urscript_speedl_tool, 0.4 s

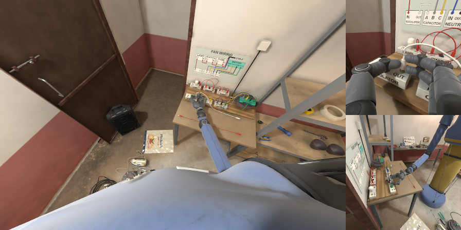R 233 885 796, -7 10 99, 100 -2 7, 7, tips 0 -17 159, 15 12 160, -15 14 161. Base. Camera 1735, 0 84 54, 100 0 0

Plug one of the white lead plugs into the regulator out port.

speedl(in_tool([0.000, 0.000, 0.000, 0.00, 0.00, 0.00]), a=5)
rq_move(224)
set_thumb([0.000, -0.007, 0.000])
set_index([0.000, 0.018, -0.002])
set_middle([0.000, 0.008, -0.001])
set_base([0.000, 0.000, 0.000])
